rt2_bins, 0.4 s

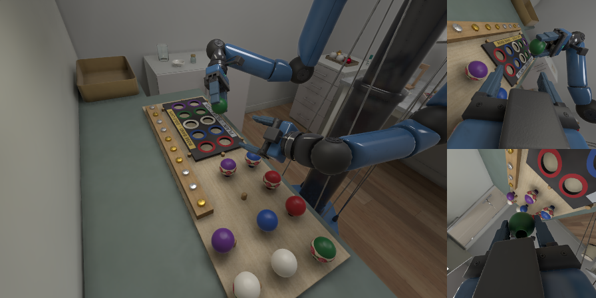R 432 -305 179, 52 70 -50, -65 -6 -76, 53. L 450 -146 168, -2 -95 -31, -74 -19 65, 75. Base. Camera 836 130 511, -53 -53 -66, -74 67 7

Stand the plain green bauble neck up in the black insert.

0 108 78 122 76 140 108 127 116 130 120 179 118 132 51 128 128 128
